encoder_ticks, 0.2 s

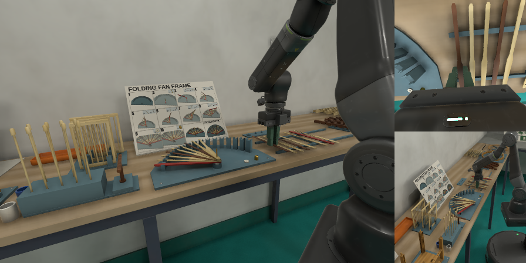R joints 27 26 103 0 50 -3, 378 -238 23, 1 0 -100, -41 -91 0, 13. Torso joints 334. Base. Camera 97 425 266, 70 -67 -27, -70 -71 -6
2360,2344,3225,2051,2619,2012,13,334,0,0,2048

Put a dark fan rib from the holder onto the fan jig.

2333,2303,3205,2051,2681,2050,9,334,0,0,2048
